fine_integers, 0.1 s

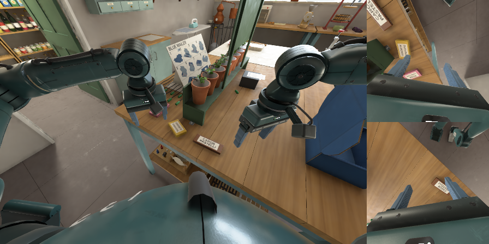R 351 -169 172, 0 0 -100, -42 91 0, 83. L 403 152 169, 13 6 -99, -42 91 0, 85. Base. Head 6 46. Camera 110 8 471, 69 7 -72, 10 -99 0
35074,-16931,17199,-6827,30662,-13,8322,40328,15248,16948,-6449,29290,502,8540,0,0,0,1045,8015

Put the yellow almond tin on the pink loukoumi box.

35062,-16928,17205,-6827,30662,-14,8322,42251,13927,15094,-6844,28970,624,8540,29,10,-4,1048,8014
